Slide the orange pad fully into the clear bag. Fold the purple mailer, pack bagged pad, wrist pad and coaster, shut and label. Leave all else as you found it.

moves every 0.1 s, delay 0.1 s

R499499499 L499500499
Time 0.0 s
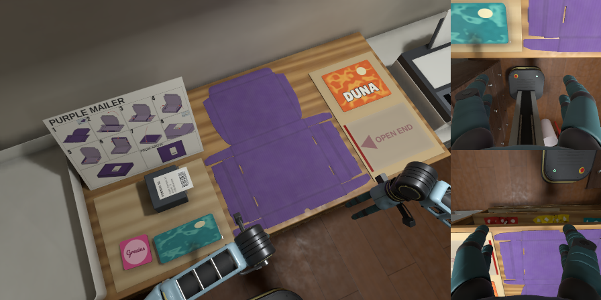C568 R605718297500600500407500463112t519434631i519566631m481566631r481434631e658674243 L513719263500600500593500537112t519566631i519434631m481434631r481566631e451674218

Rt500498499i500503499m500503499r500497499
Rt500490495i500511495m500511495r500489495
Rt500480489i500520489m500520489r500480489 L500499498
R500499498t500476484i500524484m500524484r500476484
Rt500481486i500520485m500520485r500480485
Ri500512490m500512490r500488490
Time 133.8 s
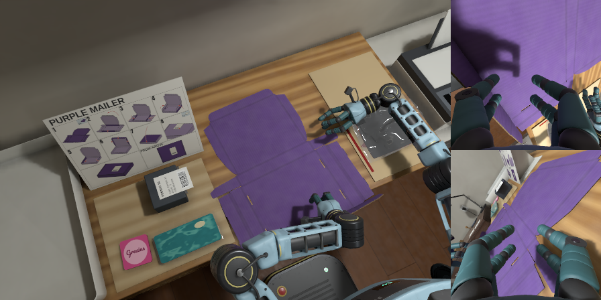C568 R586738370413540471507568573035t518475631i519526631m481526631r481475631e661713314 L572739296494589545484455588051t519518631i519450632m481450632r481516631e503677251

L506501457491479499500i500510500m500511500r500503500
L502511473492486498500i500511500m500512500
L499520488493492498500i500512500m500512500
L497526499495497498500i500512500m500512500
L496528505495499498500i500512500m500512500
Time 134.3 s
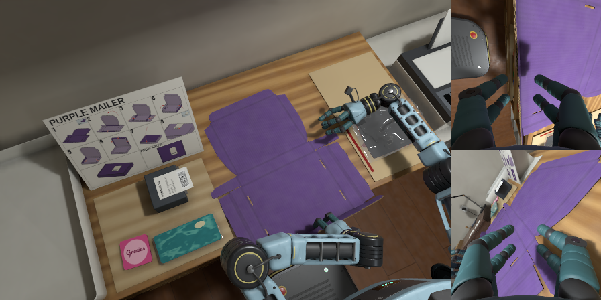C568 R586738370413540471507568573035t518475631i519526631m481526631r481475631e661713314 L574741280485594532459465584039t519520631i519466632m481466631r481521631e507675254

R500499498 L497524505t500497499i500505499m500505499r500495499
L498514503498500499500t500491497i500512496m500512496r500486495
L499506500t500499500i500504499m500504499r500497499
Lt500504501m500502500r500505501
Li500499502m500499502
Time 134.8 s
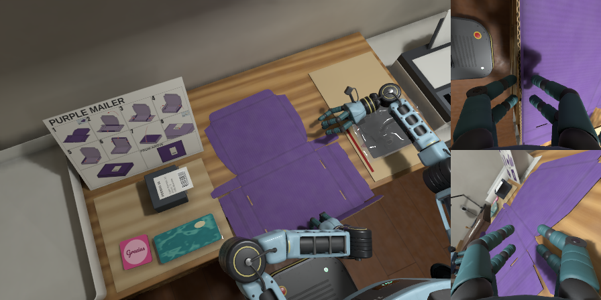C568 R586738370413540471507568573035t518475631i519526631m481526631r481475631e661713314 L573749282486595527458470585019t519515629i519480629m481480629r481513629e507680256

hold
Lt500496501i500504501m500503501r500497501
Lt500496500i500505500m500504500
Lt500495500i500506500m500505500
Lt500495500i500506500m500505500r500495500
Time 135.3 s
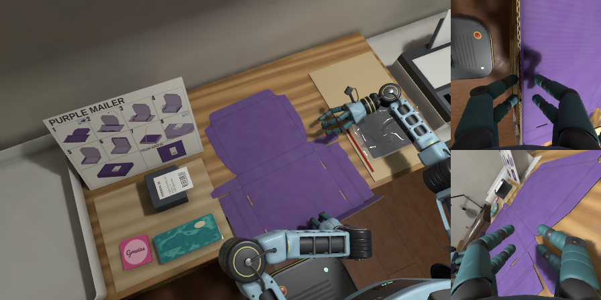C568 R586738370413540471507568573035t518475631i519526631m481526631r481475631e661713314 L573749282486595527458470585020t519518631i519481631m481481631r481518631e507680256

Lt500495500i500505500m500505500r500494500
Lt500495500i500503500m500505500
Lt500495500i500500499m500505500r500495500
Lt500495500i500499500m500505500r500494500
Lt500495500m500500499
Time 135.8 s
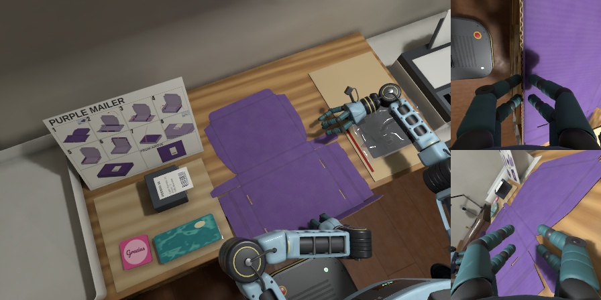C568 R586738370413540471507568573035t518475631i519526631m481526631r481475631e661713314 L573749282486595527458470585008t519511631i519486631m481487631r481511631e507680256

Li500501500m500501500
Lt500495497i500510496m500510496r500492496
Lt500488493i500521490m500521490r500481489
Lt500482489i500529483m500530482r500473481
Lm500530482r500473482
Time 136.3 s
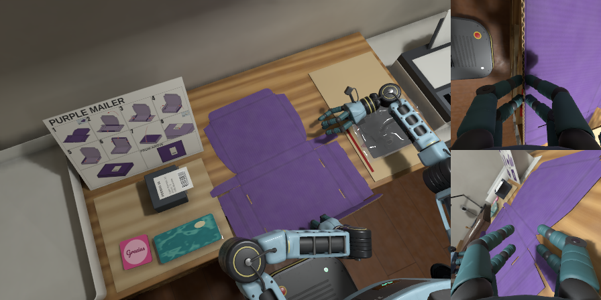C568 R586738370413540471507568573035t518475631i519526631m481526631r481475631e661713314 L573749282486595527458470585000t519505630i519490630m481491631r481505630e507680256

Li500526485m500529482
Li500525485
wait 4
R502498501492507493500 L500491499498501499500
R504497503484514487500 L500482499496502498500
R506496505479519482500 L500475499494503497500
R507497506477520480500 L500473499494503497500
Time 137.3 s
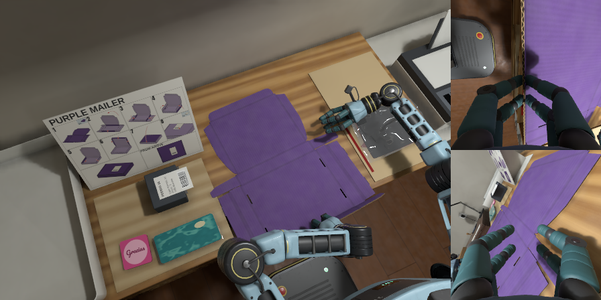C568 R587738371415545474520575563035t518475631i519526631m481526631r481475631e662712314 L573746282488596525458473587000t519504629i519491629m481492630r481505630e506680255

R506497506477521480500 L500472500493503497500
R504500506478520481500 L500472500493503497500
R503506505483516485500 L500473500493503497500
R502511505488511489500 L501474500494503497500
R500519505 L500479500495503497500
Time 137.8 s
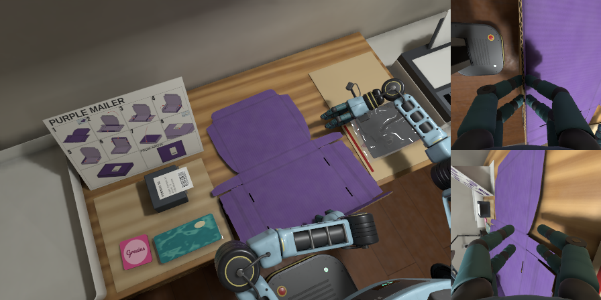C568 R589739375422559480553580528035t518475631i519526631m481526631r481475631e663707315 L573734282493599515461484591000t519504629i519491629m481492630r481505630e504678252

R498523504 L500484500496502498500
R497519502 L500491499
hold
R499503499
hold
